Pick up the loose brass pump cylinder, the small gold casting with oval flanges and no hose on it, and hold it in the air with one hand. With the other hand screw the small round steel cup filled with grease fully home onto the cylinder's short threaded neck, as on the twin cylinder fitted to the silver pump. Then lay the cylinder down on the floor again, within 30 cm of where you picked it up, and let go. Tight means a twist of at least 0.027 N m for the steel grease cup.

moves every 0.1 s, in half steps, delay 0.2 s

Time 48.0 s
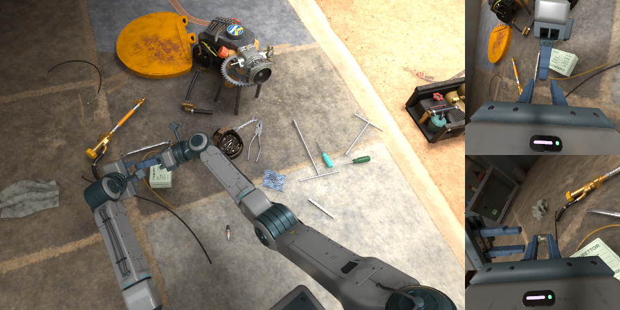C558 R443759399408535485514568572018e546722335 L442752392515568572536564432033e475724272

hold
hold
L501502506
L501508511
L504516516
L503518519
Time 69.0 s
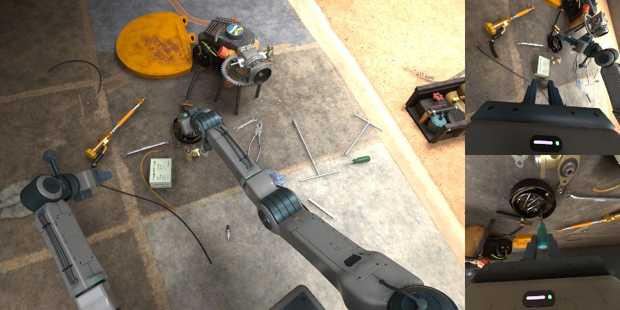C558 R476763453459566564416500446020e547714343 L427733375539570560584447507021e454717269

R477502503516496510500
R479504502517498512500
R482502500516498510500
R487502497513498509500
R493500499
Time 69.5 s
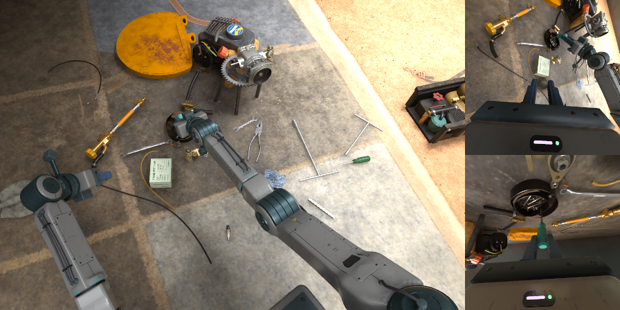C558 R471765454454555570417500445020e546714342 L427733375539570560584447507021e454717269

hold
hold
hold
hold
hold
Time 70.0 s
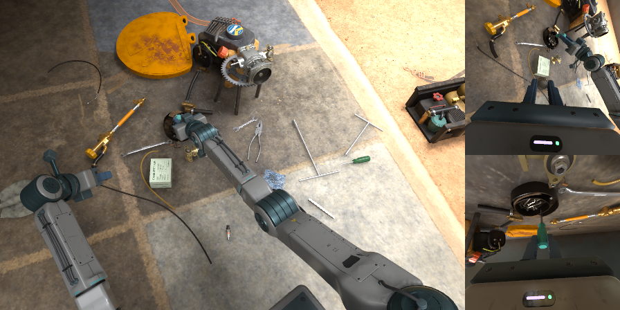C558 R471765454452552571417500444020e546714342 L427733375539570560584447507021e454717269

hold
hold
hold
R505478497493502495500
R513460495483502488500
R530446489470504479500
